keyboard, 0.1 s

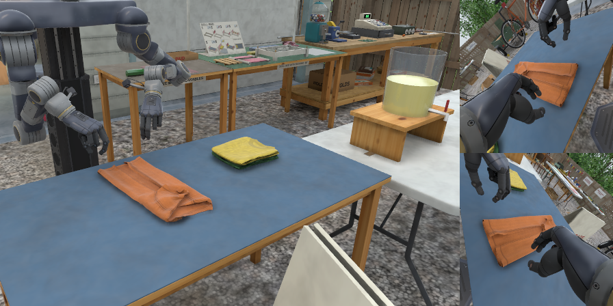R -418 524 1176, 10 99 4, 98 -10 -16, 26, tips 15 26 124, 24 68 126, 6 67 126, -10 40 66, -21 39 60. L -288 535 1349, -5 99 -12, -9 12 99, 26, tips 15 -26 124, 24 -67 125, 6 -67 125, -10 -40 66, -22 -40 59. Base. Camera 639, 1 41 91, 100 -3 0

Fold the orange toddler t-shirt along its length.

R> a3 f7 w8 e1 x1 L> a4 f6 s3 q1 j1
